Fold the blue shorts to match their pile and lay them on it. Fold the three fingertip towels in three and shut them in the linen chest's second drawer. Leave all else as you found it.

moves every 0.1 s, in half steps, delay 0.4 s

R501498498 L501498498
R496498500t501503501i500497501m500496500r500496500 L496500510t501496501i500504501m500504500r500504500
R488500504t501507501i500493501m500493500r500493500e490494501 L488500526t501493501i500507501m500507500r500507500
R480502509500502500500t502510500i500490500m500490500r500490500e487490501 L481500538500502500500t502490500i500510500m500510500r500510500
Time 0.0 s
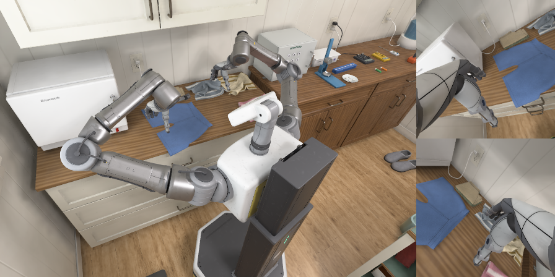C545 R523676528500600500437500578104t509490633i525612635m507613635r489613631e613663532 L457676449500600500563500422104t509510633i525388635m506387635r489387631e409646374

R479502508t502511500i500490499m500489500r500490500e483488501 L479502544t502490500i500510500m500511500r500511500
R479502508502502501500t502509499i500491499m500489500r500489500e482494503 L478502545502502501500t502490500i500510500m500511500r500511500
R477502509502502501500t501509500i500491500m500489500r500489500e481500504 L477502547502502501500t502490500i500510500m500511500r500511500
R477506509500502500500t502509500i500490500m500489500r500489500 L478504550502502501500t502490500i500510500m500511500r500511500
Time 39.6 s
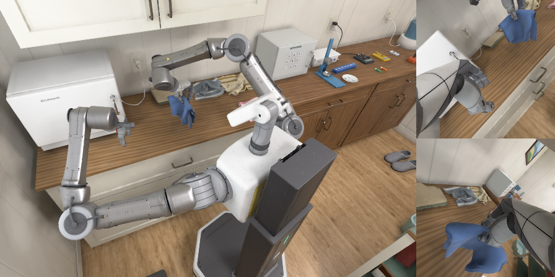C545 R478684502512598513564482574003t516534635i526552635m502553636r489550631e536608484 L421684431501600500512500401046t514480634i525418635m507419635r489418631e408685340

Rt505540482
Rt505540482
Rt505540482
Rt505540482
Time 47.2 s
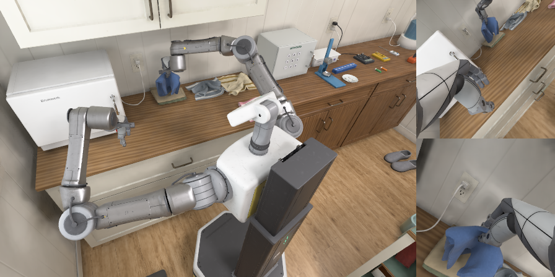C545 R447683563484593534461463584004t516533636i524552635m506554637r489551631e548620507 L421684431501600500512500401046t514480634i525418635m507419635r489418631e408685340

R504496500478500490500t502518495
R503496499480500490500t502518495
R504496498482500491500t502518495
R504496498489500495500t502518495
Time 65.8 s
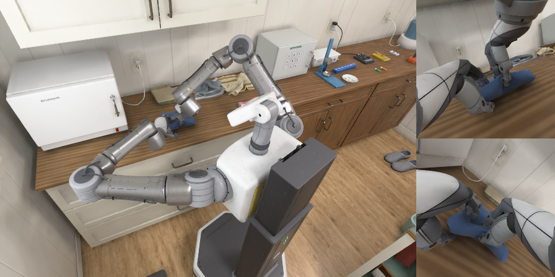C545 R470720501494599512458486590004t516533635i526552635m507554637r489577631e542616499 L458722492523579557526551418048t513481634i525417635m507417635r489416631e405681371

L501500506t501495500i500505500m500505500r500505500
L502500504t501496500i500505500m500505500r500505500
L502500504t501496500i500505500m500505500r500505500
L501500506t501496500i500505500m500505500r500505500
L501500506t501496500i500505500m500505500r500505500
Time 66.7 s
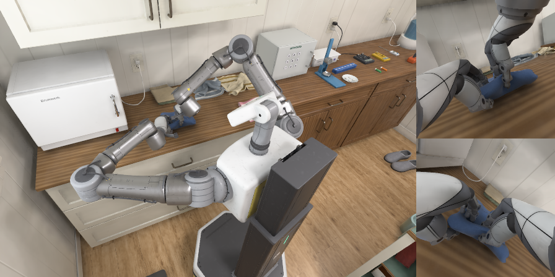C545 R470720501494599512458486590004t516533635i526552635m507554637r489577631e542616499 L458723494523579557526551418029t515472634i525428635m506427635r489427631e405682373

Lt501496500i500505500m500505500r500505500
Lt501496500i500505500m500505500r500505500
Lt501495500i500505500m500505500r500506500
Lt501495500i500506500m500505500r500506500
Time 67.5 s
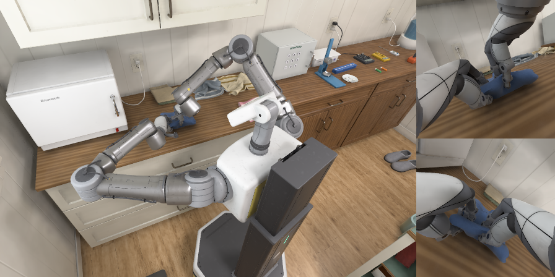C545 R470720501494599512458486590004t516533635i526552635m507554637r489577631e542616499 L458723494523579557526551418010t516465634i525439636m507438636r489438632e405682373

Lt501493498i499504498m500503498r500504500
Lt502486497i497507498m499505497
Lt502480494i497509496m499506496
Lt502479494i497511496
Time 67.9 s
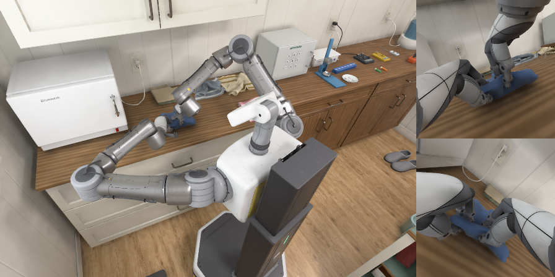C545 R470720501494599512458486590004t516533635i526552635m507554637r489577631e542616499 L458723494523579557526551418006t516465636i526444636m507442637r489446631e405682373

Lt502480494i497511496
Lt502480494
Rt502510499i500512502m499507499r500484500 Lt502480494
Rt501507499i499516501m499512498r500488500 Lt502480494
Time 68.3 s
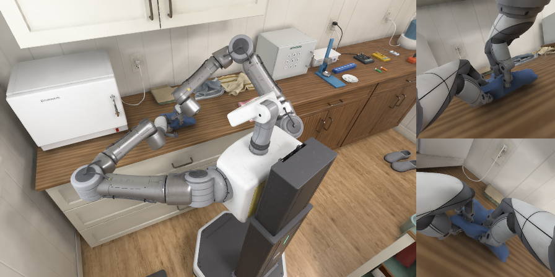C545 R470720501494599512458486590004t516533635i526552635m507554637r489577631e542616499 L458723494523579557526551418004t516464635i526445636m507442637r489448632e405682373

Rt501504498i498514497m499516497r500494500 Lt502480494
Rt500496498i497520496m499516497r500505500 Lt502480494
Rt499490498i500514498m500512499r500510500 Lt502480494
Rt498485498i501510501m501508501r500511500 Lt502480493
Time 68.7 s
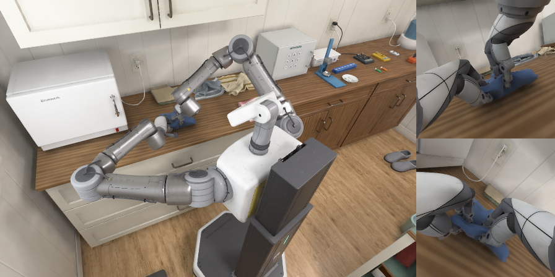C545 R470720501494599512458486590006t516535636i526557637m507558636r489569632e542616499 L458723494523579557526551418004t516464636i525445636m507442637r489448632e405682373

Rt497483499i502505502m501506502r500511500 Lt502480493i498511496m499508496
Rt498488501i501505502m500506502r500509500 Lt502480493
Rt499495502i500503501r500506500 Lt502480494
Lt502479493
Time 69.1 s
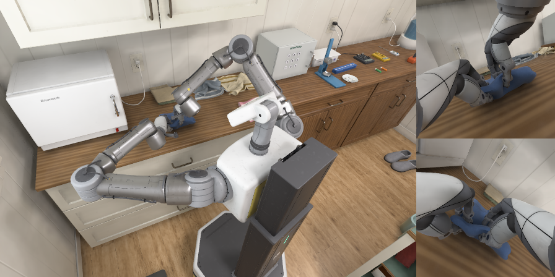C545 R470720501494599512458486590026t516534634i523577634m506575633r489570631e542616499 L458723494523579557526551418004t516464636i525445636m507442637r489448632e405682373

Rm500501500 Lt502479493
Lt502479493
Lt502479493
Lt502479493
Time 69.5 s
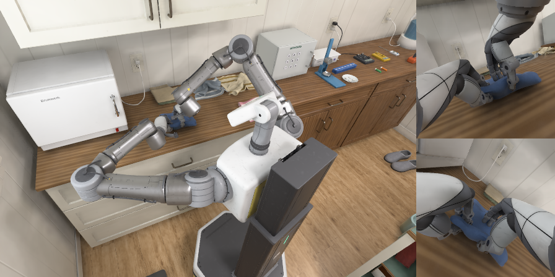C545 R470720501494599512458486590049t513518634i525583636m506582635r489583631e542616499 L458723494523579557526551418004t516464635i526446636m506442637r489448632e405682373

Lt502479493
Lt502479493
R506498499502498504500 Lt502479493
R508498498502494508500 Lt502479493
R512498496502492511500 Lt502479493
R515500495501490513500 Lt502479493
R518500495502490515500 Lt502479493
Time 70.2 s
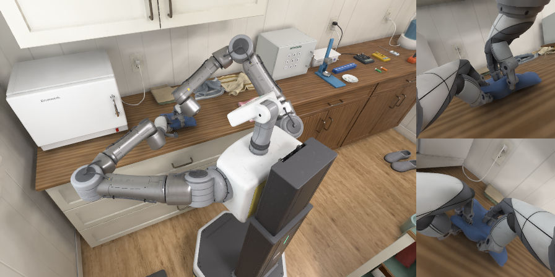C545 R470720501494599513458486590048t513518635i525583636m506583636r489584631e542616499 L458723494523579557526551418004t516464635i526446636m506442637r489448632e405682373

R521500497505492518500 Lt502479493
R523500498507492519500 Lt502479493
R523500498509492520500 Lt502479493
R524502499509492520500 Lt502479493
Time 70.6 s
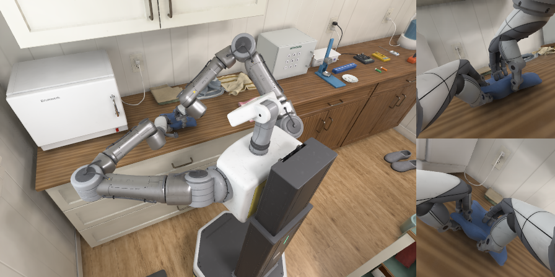C545 R471720500484598513453481586048t513519635i525583636m506583636r489584631e545615500 L458723494523579557526551418004t516464635i526446636m506442637r489448632e405682373

R524504499507494519500 Lt502479493
R525502502507494519500 Lt502479493
R524502503507494519500 Lt502479493
R523504505508494517500 Lt502479493
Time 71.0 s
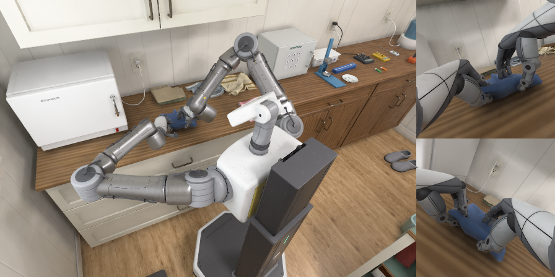C545 R476720500468593518451468581048t513519635i525583636m506583636r489584631e549616504 L458723494523579557526551418004t516464635i526446636m506442637r489448632e405682373

R520506506508496517500 Lt502479493
R520506506506496516500 Lt502479493
R519506507505496515500e499524516 Lt502479493
R516504505504498512500e498518511 Lt502479493
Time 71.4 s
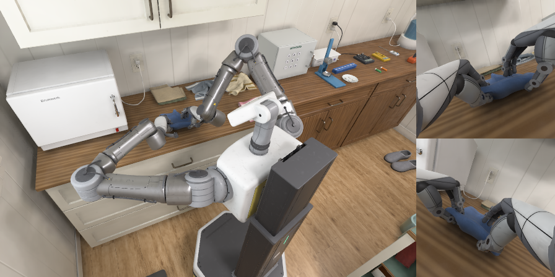C545 R480721501456587520453458577048t513519635i525583636m506583636r489584631e550619507 L458723494523579557526551418004t516464635i526446636m506442637r489448632e405682373

Re498512506 Lt502479493e500494504
Lt502479493
Lt502479493
Lt502479493
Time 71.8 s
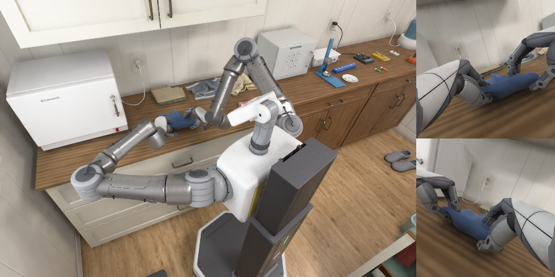C545 R483722502445580523456449574048t513519635i525583636m506583636r489584631e550625512 L458723494523579557526551418004t516464635i526446636m506442637r489448632e405682373

Lt502479493
Lt502479493
Lt502479493
Rt500503500i500497500m500498500r500498500 Lt502479493
R502500501t501506500i500494500m500495500r500495500 Lt502479493
R501500503i500494500m500495500r500495500 Lt502479493
R502502504t501506500i500493500m500495500r500495500 Lt502479493
R502502504t501505500i500493500m500495500r500495500 Lt502479493
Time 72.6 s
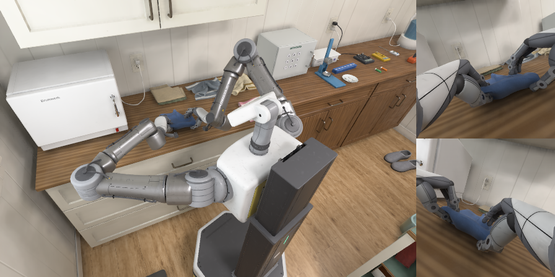C545 R483722502444580523456448573047t513519635i525582636m506583636r489583631e550626512 L458723494523579557526551418004t516464635i526446636m506442637r489448632e405681373

R501502506t501505500i500493500m500495500r500495500 Lt502479493
Rt501505500i500493500m500495500r500495500 Lt502479493
R502500504t501505500i500493500m500495500r500495500 Lt502479493
R501502506t501505500i500493500m500495500r500495500 Lt502479493
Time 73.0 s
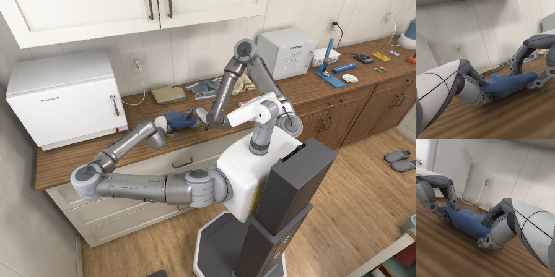C545 R483723503444580523456448574033t514526635i525573636m506576636r489577631e550626512 L458723494523579557526551418004t516464635i526446636m506442637r489448632e405681373

Rt501505500i500493500m500495500r500495500 Lt502479493
Rt501505500i500493500m500495500r500495500 Lt502479493
Rt501506500i500493500m500494500r500495500 Lt502479493
Rt501506500i500492499m500494500r500495500 Lt502479493
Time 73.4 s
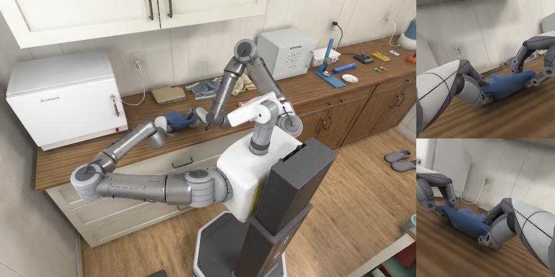C545 R483723504444580523456448573021t515531635i525566636m506571636r489571631e551627513 L458723494523579557526551418004t516464635i526446636m506442637r489448632e405681373

Rt501506500i500492498m500494500r500495500 Lt502479493
Rt501507499m500494499r500494500 Lt502479493
Rt501504499m500494499r500494500 Lt502479493
Ri499497499m500493499r500494500 Lt502479493
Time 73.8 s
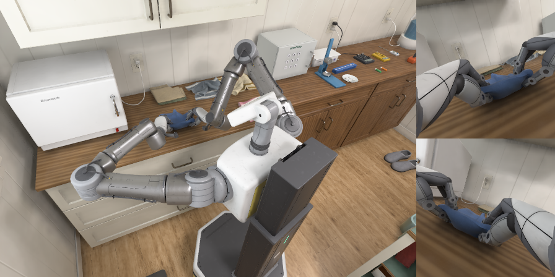C545 R483723504444580523456448573008t516536635i525558637m506563636r489564632e551627513 L458723494523579557526551418004t516464635i526446636m506442637r489448632e405681373

Rr500494500 Lt502479493
Rm500493499r500494500 Lt502479493
Rt501507498m500497498 Lt502479493
Rt502514497i498493498m500496498 Lt502479493
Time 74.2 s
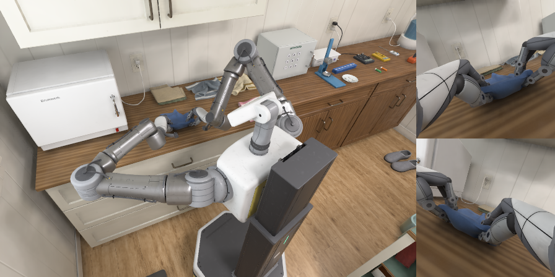C545 R483723504444580523456448573006t516535636i526556636m506559636r489557632e551627513 L458723494523579557526551418004t516464635i526446636m506442637r489448632e405681373

Rt502519495i497490497m500495497 Lt502479493
Rt503521494i497489496m500494497r500499499 Lt502479493
Rt503521494m499493497 Lt502479493
Rt503521493 Lt502479493
R501496498t503521493i497490496 L503494499t502479493
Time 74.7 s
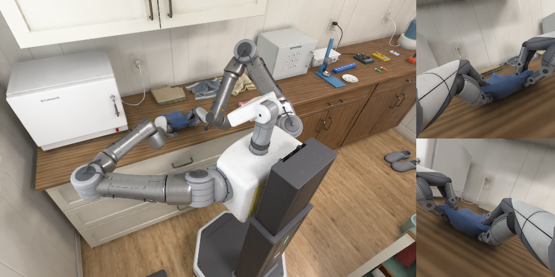C545 R483723504444580523456448573005t516535636i526556636m506557636r489552632e551627513 L458723494523579557526551418004t516464635i526446636m506442637r489448632e405681373

R502484501t503521493m500492496 L502484501499498502500t502479493
R500470504t503521493 L501472503501496503500t502479493
R500462504t503522493 L501464503501496503500t502479493
R498460506t503522493 L500462504501496503500t502479493
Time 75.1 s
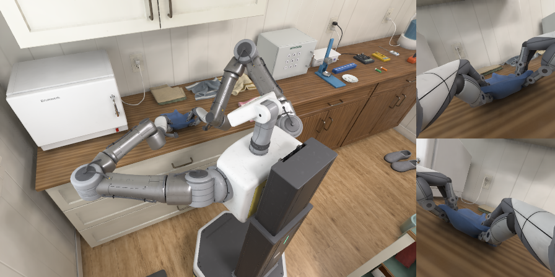C545 R483723504444580523456448573004t516536636i525555636m506558637r489552632e551627513 L458723494523579557526551418004t516464635i526446636m506442637r489448632e405681373

R496458510t503522493 L497460508500494504500t502479493
R497458512t503522493 L498458511500494504500t502479493
R496456514500498500500t503522493e534466488 L497456512500494504500t502479493
R495454516t503522493e535466487 L496456514500494504500t502479493
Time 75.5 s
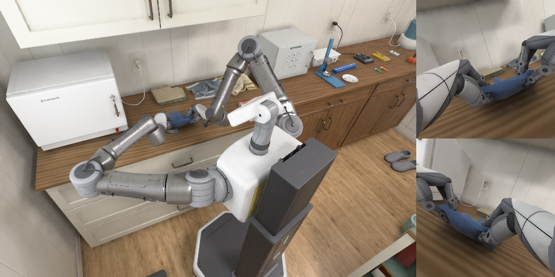C545 R482717505444580523456448573004t516535636i524554635m507557637r489552632e555622512 L457717495521579557527552419004t516464635i526446636m506442637r489448632e405678374

R493454519500498500500t503522493e536470488 L495454516501494503500t502479493
R493454522501498498500t503522493 L493454519501494503500t502479493
R492456523503496499500t503522493 L490456522501494506500t502479493
R491456525t503522493 L492458523501494506500t502479493
